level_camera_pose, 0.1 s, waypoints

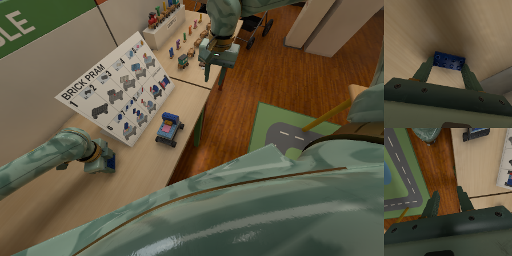R 79 326 378, 0 100 0, -94 0 33, 39. L -338 542 130, 0 100 -1, -27 0 96, 63. Base. Camera 555, 0 88 48, 100 0 0
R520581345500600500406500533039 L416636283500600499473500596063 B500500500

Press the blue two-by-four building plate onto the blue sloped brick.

R520581345500600499406501533039 L416630283500600500473500596053
